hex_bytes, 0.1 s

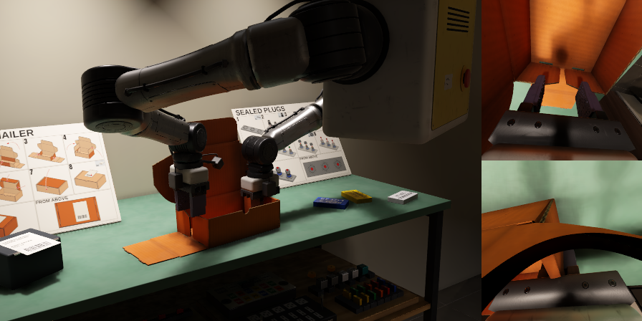R 44 418 1274, 0 100 0, 79 0 61, 9. L -130 358 1141, 0 100 -1, 62 -1 -78, 54. Base. Camera 442, 0 21 98, 100 2 0

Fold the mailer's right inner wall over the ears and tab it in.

800800800800800800C5E7CD7F87A680D7EF737DA4800800800
